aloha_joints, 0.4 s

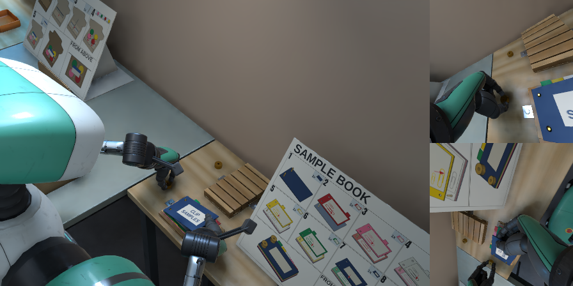R joints 9 11 -30 116 14 -67 146, 479 25 56, 54 81 -23, 16 -36 -92, 0, tips 15 42 124, 21 56 125, 4 54 125, -12 50 121, -28 51 110. L joints 37 50 -51 113 18 -77 71, 506 215 16, 0 0 -100, -95 -31 0, 6, tips 14 -30 124, 16 -60 125, 7 -44 68, -9 -40 60, -21 -40 54. Torso joints 220. Base. Camera -54 -510 1000, 52 52 -68, 73 -68 4
[0.649, 0.867, -0.885, 1.966, 0.307, -1.349, 1.238, 0.07, 0.014, -0.030, 0.124, 0.016, -0.060, 0.125, 0.007, -0.044, 0.068, -0.009, -0.040, 0.060, -0.021, -0.040, 0.054, 0.152, 0.195, -0.527, 2.025, 0.247, -1.174, 2.555, 0.00, 0.015, 0.042, 0.124, 0.021, 0.056, 0.125, 0.004, 0.054, 0.125, -0.012, 0.050, 0.121, -0.028, 0.051, 0.110, 0.220, 0.000, 0.000, 0.000]

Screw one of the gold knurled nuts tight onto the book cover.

[0.702, 0.865, -0.870, 2.026, 0.346, -1.470, 1.265, 0.00, 0.017, -0.044, 0.120, 0.017, -0.049, 0.121, 0.007, -0.044, 0.065, -0.009, -0.041, 0.057, -0.021, -0.041, 0.052, 0.169, 0.186, -0.529, 2.018, 0.247, -1.209, 2.559, 0.00, 0.015, 0.040, 0.124, 0.021, 0.058, 0.125, 0.004, 0.055, 0.125, -0.012, 0.052, 0.121, -0.028, 0.053, 0.110, 0.221, 0.000, 0.000, 0.000]
